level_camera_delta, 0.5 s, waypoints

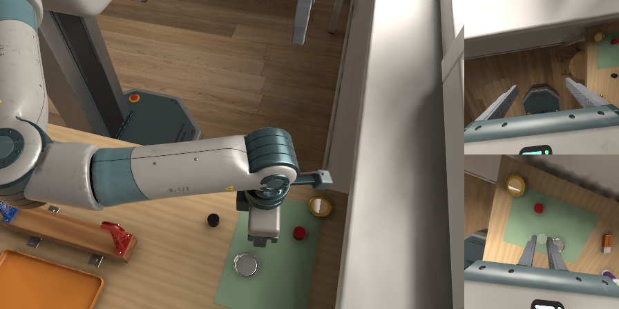R 48 678 270, 1 100 -1, -8 -1 -100, 27. L 147 481 669, 0 100 0, -27 0 -96, 128. Camera 724, -1 83 56, 100 1 0

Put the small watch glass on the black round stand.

R417500539501506501498 L500500500500500500500
